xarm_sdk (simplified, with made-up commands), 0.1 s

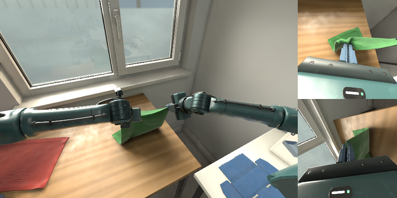R 556 -266 962, 76 17 -63, -63 -6 -78, 3. L 534 -63 969, 65 -17 -74, -24 -97 1, 3. Base. Head -17 35. Camera 113 -26 1364, 78 -24 -58, -29 -96 0
right.set_servo_cartesian([555.8, -265.6, 961.6, -128.8, 3.7, -80.3])
right.set_gripper_position(26)
left.set_servo_cartesian([533.7, -63.2, 968.6, 179.4, -41.9, -13.6])
left.set_gripper_position(25)
base.move(0.0, 0.0, 0.0)
head.move(-17.1, 35.5)

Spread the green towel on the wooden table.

right.set_servo_cartesian([530.5, -269.2, 939.5, -128.6, 3.0, -80.8])
right.set_gripper_position(37)
left.set_servo_cartesian([510.0, -66.5, 946.9, 179.6, -39.9, -12.8])
left.set_gripper_position(0)
base.move(-0.2, 0.0, 0.0)
